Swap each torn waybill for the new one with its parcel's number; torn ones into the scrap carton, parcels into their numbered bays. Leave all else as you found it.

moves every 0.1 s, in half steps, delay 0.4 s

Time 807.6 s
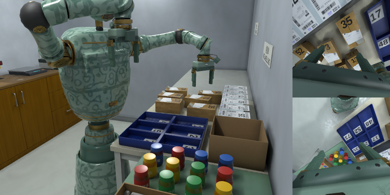C517 R484538468499600500567500575110e416493442 L577581551500600500409500459101e556518621

L492498449500510500500 B499500524
L494500452500510500500 B499499524
L494498452498510499500 B500499523
L494498450498508499500 B500500523
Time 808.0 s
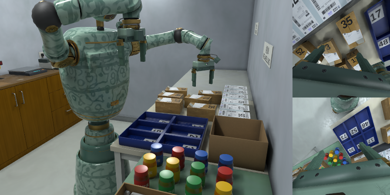C517 R491538473499600500561500579110e425493442 L577581551500600500409500459101e555517620

L495500453500508500500 B500500523
L494498457500508500500 B500500522
L494498457498508499500 B500500521
L494498457498510499500 B500500520
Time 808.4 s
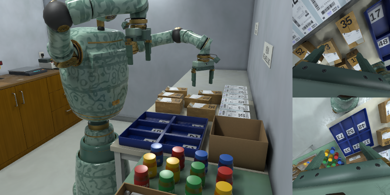C517 R497538477499600500555500584110e434493442 L577581551500600500409500459101e553516619

L495498459500508500500 B500500520
L494498461500508500500 B500500519
L494500463500508500500 B500500518
L495500465501506498500e501496466 B499500517
